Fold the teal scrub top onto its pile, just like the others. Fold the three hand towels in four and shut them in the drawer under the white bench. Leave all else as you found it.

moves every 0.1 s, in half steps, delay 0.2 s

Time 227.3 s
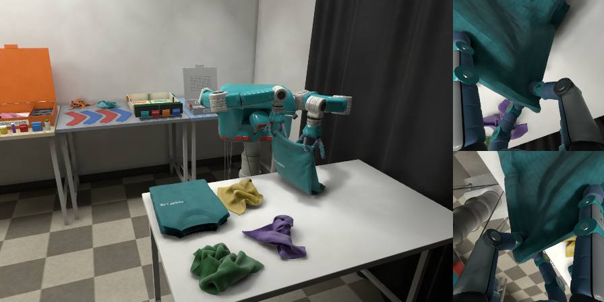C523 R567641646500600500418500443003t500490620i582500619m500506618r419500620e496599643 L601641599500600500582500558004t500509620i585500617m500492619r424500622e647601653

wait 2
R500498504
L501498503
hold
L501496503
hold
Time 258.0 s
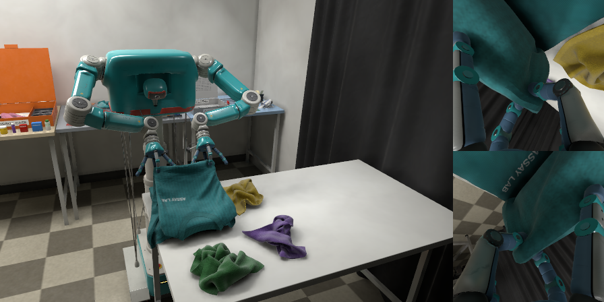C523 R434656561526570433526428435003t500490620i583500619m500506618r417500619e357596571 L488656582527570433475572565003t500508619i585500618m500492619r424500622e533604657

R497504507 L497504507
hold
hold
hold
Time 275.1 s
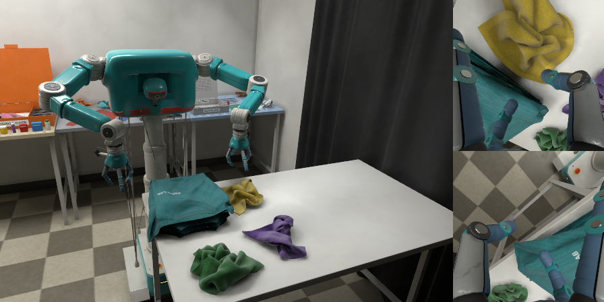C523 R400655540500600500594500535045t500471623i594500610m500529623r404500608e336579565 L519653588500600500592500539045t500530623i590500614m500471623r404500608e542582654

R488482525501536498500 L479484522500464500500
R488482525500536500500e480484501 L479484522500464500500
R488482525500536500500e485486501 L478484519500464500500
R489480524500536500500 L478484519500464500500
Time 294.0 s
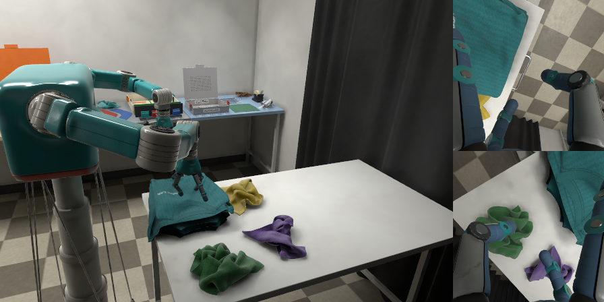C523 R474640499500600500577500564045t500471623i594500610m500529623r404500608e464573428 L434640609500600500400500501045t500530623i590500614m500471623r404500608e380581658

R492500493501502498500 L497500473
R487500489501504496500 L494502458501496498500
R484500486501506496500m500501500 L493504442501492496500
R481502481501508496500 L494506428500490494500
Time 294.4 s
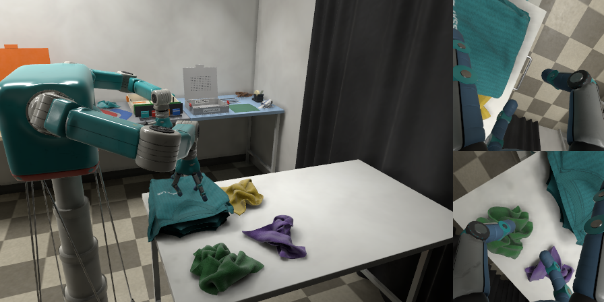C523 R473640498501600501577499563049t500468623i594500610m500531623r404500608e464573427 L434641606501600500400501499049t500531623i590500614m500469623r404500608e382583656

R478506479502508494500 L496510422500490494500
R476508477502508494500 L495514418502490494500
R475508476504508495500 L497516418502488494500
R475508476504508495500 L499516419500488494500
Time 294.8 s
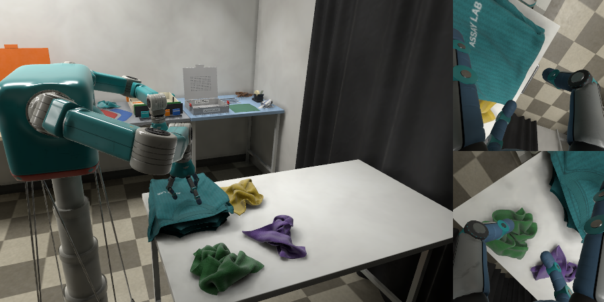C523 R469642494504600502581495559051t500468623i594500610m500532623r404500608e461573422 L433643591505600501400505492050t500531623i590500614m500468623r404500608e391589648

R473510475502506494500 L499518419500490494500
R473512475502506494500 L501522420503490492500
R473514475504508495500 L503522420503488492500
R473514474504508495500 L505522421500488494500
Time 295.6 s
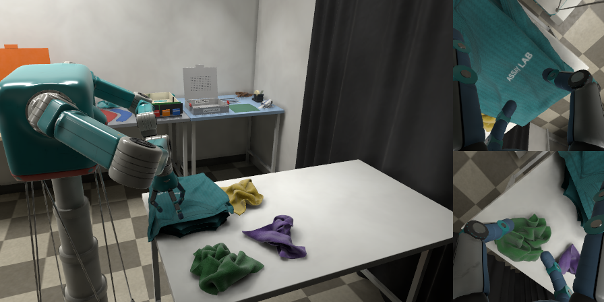C523 R458648483513599505586486549051t500468623i594500610m500532623r404500608e453575411 L435654556513599505404514476050t500531623i590500614m500468623r404500608e406602620

R470524470505508493500 L511536427501492492500
R468526470505508493500 L510540429500492494500
R468526472505508493500 L513538434500492494500
R474520478504506495500 L510530448500494494500
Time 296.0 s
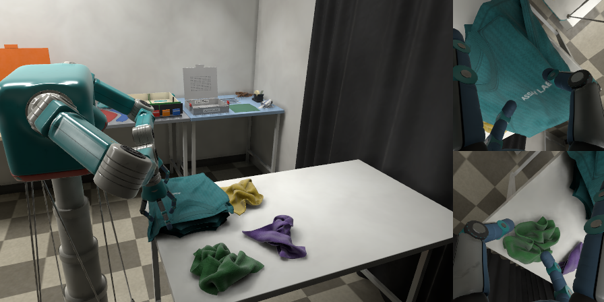C523 R451654476520598507588479542051t500468623i594500610m500532623r404500608e448578404 L438663538518598507407519469050t500531623i590500614m500468623r404500608e409607604

R481512487503504497500 L506520466499496496500
R486510493503502499500e465536479 L504516476499496497500
R488510492503504499500e432570465 L506516477501496498500
R488510485e416580466 L505514474501498496500
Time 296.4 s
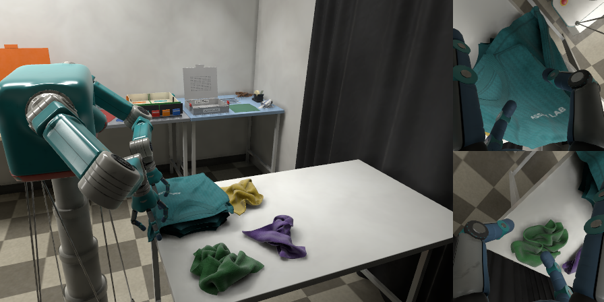C523 R447658473522597509589476538051t500468623i594500610m500532623r404500608e442583400 L440668530521598508409522465050t500532623i590500614m500468623r404500608e408610595

R489508483501504496500e424566475 L504512476499498496500
R493504491e453538488 L502506488
L501502498
hold
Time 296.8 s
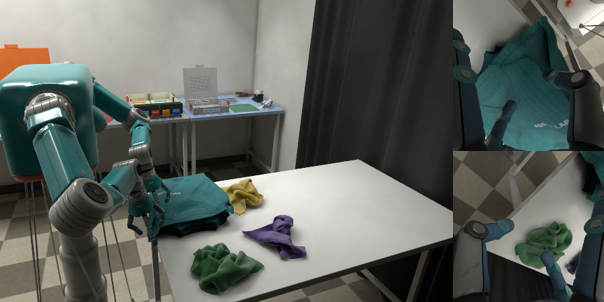C523 R445660470524597510590474536051t500468623i594500610m500532623r404500608e427596394 L441671526523597509410524464050t500532623i590500614m500468623r404500608e408611590

hold
hold
hold
L502508507
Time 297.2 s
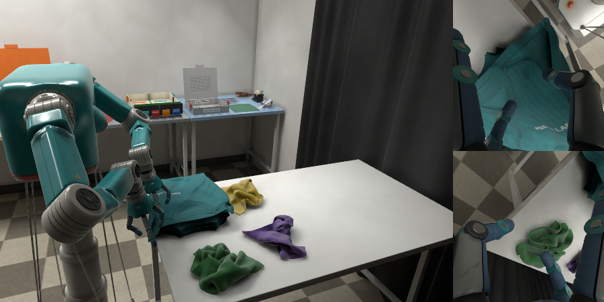C523 R445660470524597510590474536051t500468623i594500610m500532623r404500608e427596394 L442672526523597508410524464050t500532623i590500614m500468623r404500608e408611590

L506520513
L508526513
L507526511
L506526508
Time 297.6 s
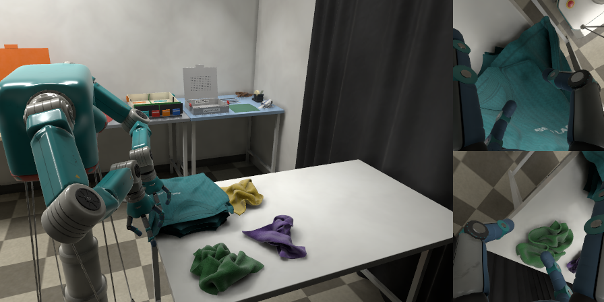C523 R445660470524597510590474536051t500468623i594500610m500532623r404500608e427596394 L443675528523597508410524464050t500532623i590500614m500468623r404500608e407612590

L504528508
L501530503
L500528500
L498516499
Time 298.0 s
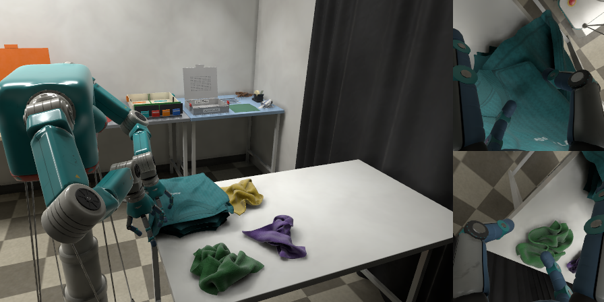C523 R445660470524597510590474536051t500468623i594500610m500532623r404500608e427596394 L444681529523597508410524464050t500532623i590500614m500468623r404500608e405614590

L498502499500500500500e503496497
hold
hold
hold
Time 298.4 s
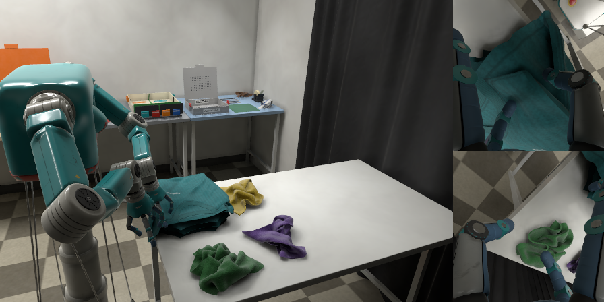C523 R445660470524597510590474536051t500468623i594500610m500532623r404500608e427596394 L444684529523597508410524464050t500531623i590500614m500468623r404500608e405614589

Lt500498500i506500495m500502500
Lt500491497i505500496m500511497r503500502
Lt500497499i506500495m500503499r500500501
Lt500491497i502500498m500512496r503500502
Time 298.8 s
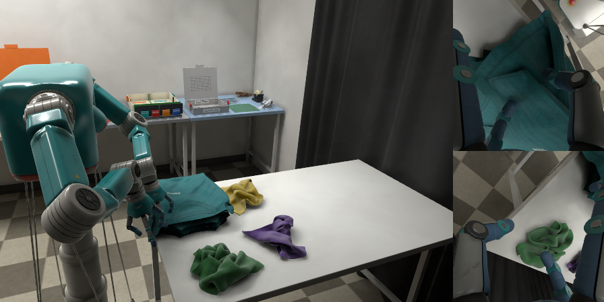C523 R445660470524597510590474536051t500468623i594500610m500532623r404500608e427596394 L444684529523597508410524464045t500529623i593500612m500470622r404500609e405614589

Lt500500502i502500498m500500502r499500499
Lt500497500i501500499m500505500r500500501
Lt500491497i497500502m500514495r502500502
Lt500485494i495500504m500521491r505500504
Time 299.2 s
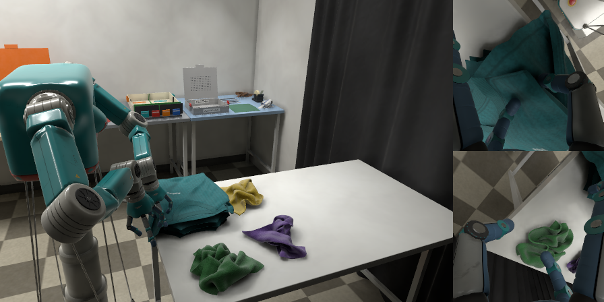C523 R445660470524597510590474536051t500468623i594500610m500532623r404500608e427596394 L444684529522597508410524464034t500524622i595500610m500476622r405500609e405614589

Lt500486494i495500504m500519491r505500504
Lt500493498i495500504m500509497r505500504
Lt500496499i495500504m500505499r505500504
Lt500499502i494500504m500500502r505500504
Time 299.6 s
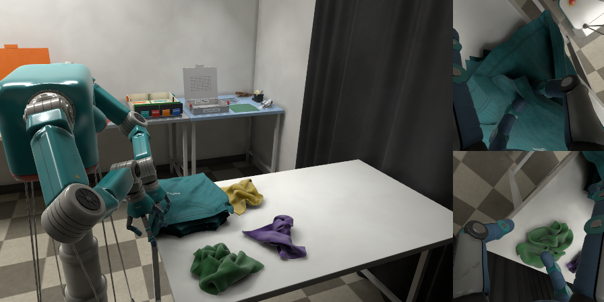C523 R445660470524597510590474536051t500468623i594500610m500532623r404500608e427596394 L444684529522597508410524464004t500511617i591500613m500494615r408500612e405614589

Lt500495499i494500504m500506498r506500504
Lt500495499i494500504m500505499r506500504
Lt500491496i494500503m500510496r506500504
Lt500493498i495500503m500507498r506500503
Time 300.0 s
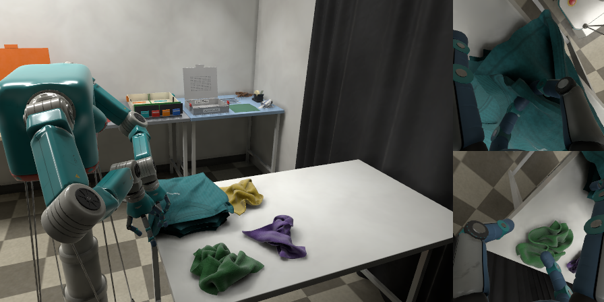C523 R445660470524597510590474536051t500468623i594500610m500532623r404500608e427596394 L444684529522597509410524464002t500510619i584500618m500494617r413500616e405614589

Lt500490495m500511494r506500503
Lt500490495i496500502r506500503
Lt500484490i498500501m500520486r506500503
Lt500482488m500522483
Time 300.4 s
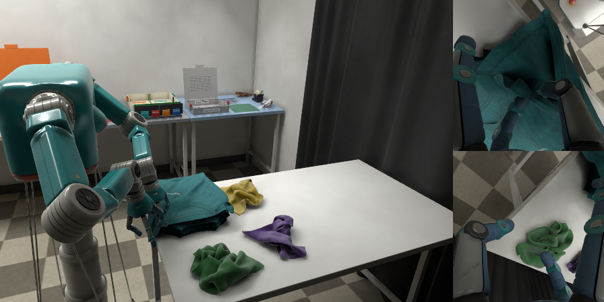C523 R445660470524597510590474536051t500468623i594500610m500532623r404500608e427596394 L444684529522597509410524464001t500509620i579500621m500494618r418500618e405614589

Li499500500m500523483r505500503
Lm500523482
Li498500500r505500503
Lt500482487
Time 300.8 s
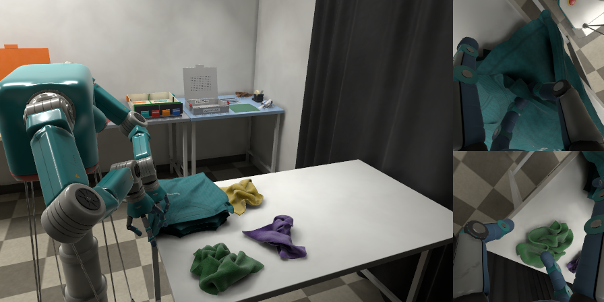C523 R445660470524597510590474536051t500468623i594500610m500532623r404500608e427596394 L444684529522597509410524464001t500508621i577500621m500494619r419500619e405614589

Li499500501
Lr504500502
hold
hold
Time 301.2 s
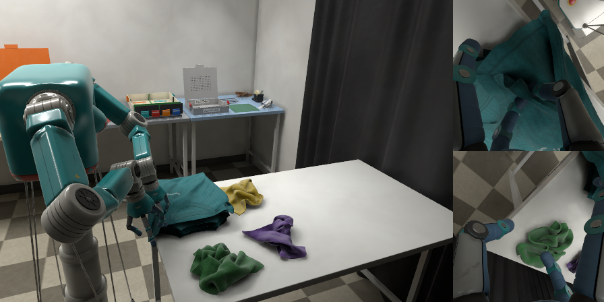C523 R445660470524597510590474536051t500468623i594500610m500532623r404500608e427596394 L444684529522597509410524464001t500508620i576500622m500494619r420500620e405614589

L500492500
L501484503
L503478503
L501478503m500524481r503500501
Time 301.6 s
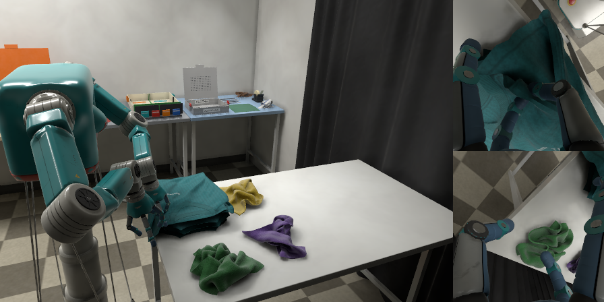C523 R445660470524597510590474536051t500468623i594500610m500532623r404500608e427596394 L444683529522597509410524464001t500508620i575500622m500494619r421500620e406614590

L501478503
L501478503
hold
L500494500
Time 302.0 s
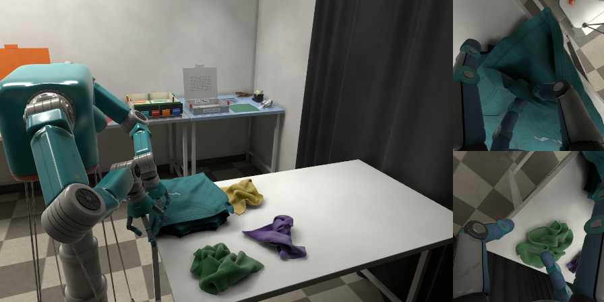C523 R445660470524597510590474536051t500468623i594500610m500532623r404500608e427596394 L444678530522597508410524464000t500508620i575500622m500494619r425500622e407612591

hold
hold
hold
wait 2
L501490504497500501500
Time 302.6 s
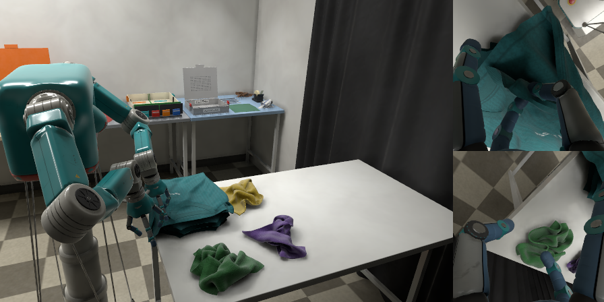C523 R445660470524597510590474536051t500468623i594500610m500532623r404500608e427596394 L444678530523597508410524464001t500508621i575500622m500494619r425500622e407612592

L506482508493500502500
R499500502 L510474514489502502500
R499502504 L512470521486502504500
R497502503 L516466527483502505500
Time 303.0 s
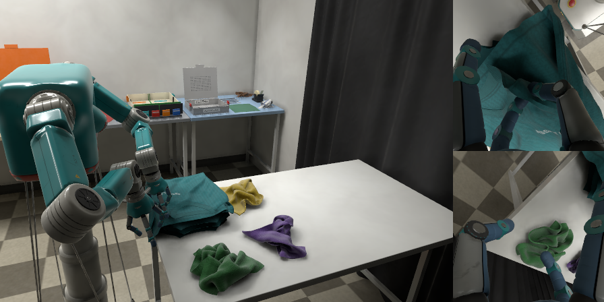C523 R445660470524597510590474536051t500468623i594500610m500532623r404500608e427596394 L445675531521598504409521463001t500508621i575500622m500494619r425500622e407611596

R496504505 L518464532479502505500
R495506509 L521466537476502507500
R492506512501500498500 L523470542476502507500
R488506515501500496500 L525474545476502507500e490488558
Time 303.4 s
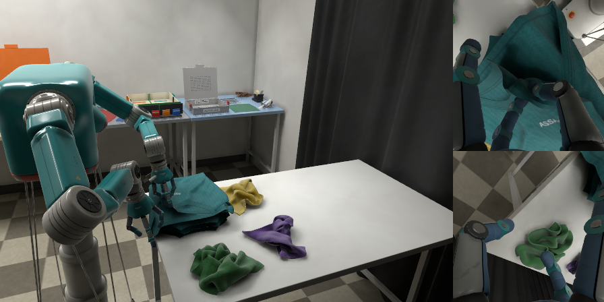C523 R445662472524597510590474536051t500468623i594500610m500532623r404500608e427598395 L449668538518598489408512462000t500508621i575500622m500494619r425500622e406610607

R484508520 L525478545478502507500
R481510523501500498500 L524480547478502507500
R480512527501500496500 L524484547476504508500
R478514533 L523486544474504508500
